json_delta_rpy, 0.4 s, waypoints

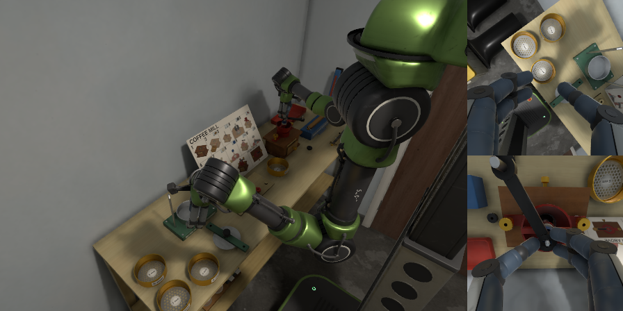R 617 -441 1006, -5 3 -100, -10 99 3, 13, tips 0 -15 144, 12 14 146, -12 16 146. L 401 395 1157, 26 15 -95, 75 -65 10, 30, tips 0 24 146, 12 -23 147, -12 -23 147. Base. Camera -14 707 1765, 51 -59 -62, -76 -65 -1

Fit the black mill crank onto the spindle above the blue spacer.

{"right": {"position": {"x": 0.4, "y": 0.4, "z": -4.2}, "rotation": {"roll": 0.0, "pitch": -0.1, "yaw": -0.1}, "grip": 0.00, "thumb": {"thumb_x": 0.0, "thumb_y": 13.9, "thumb_z": -6.0}, "index": {"index_x": 0.0, "index_y": -10.3, "index_z": -3.9}, "middle": {"middle_x": 0.0, "middle_y": -14.0, "middle_z": -5.2}}, "left": {"position": {"x": -0.5, "y": 0.2, "z": 0.0}, "thumb": {"thumb_x": 0.0, "thumb_y": 0.3, "thumb_z": 0.4}, "index": {"index_x": 0.0, "index_y": 0.3, "index_z": -0.3}, "middle": {"middle_x": 0.0, "middle_y": -0.1, "middle_z": -0.1}}, "base": {"forward": -0.1, "left": -0.1, "turn_left": 0.0}}
